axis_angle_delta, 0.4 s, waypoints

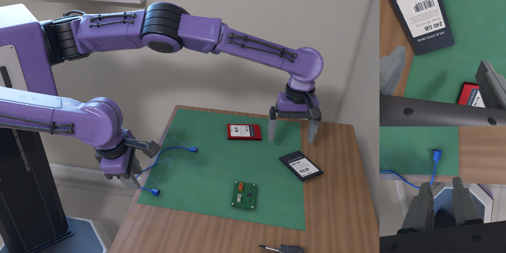R 408 236 83, -11 31 -94, 76 -59 -28, 28. L 490 658 79, 0 0 -100, -59 -81 0, 94. Camera 989 17 669, -68 44 -59, 54 84 0

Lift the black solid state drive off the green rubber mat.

right position: -0.3 2.2 -3.6; rotation: 0.04 0.37 -0.93 25.7
left position: 1.3 1.7 -3.2; rotation: 0.00 -0.02 1.00 28.7
